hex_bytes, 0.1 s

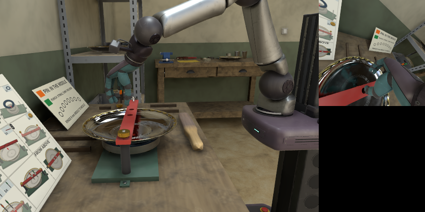R -129 184 710, 0 100 0, -80 0 60, 45, tips 15 17 124, 24 77 126, 7 76 125, -10 41 66, -21 39 59. Base. Camera 1147, 0 28 96, 100 1 0

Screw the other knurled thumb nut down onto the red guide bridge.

6FE9008237F68057A788F800800800800800800800800800800800800800800800800800800
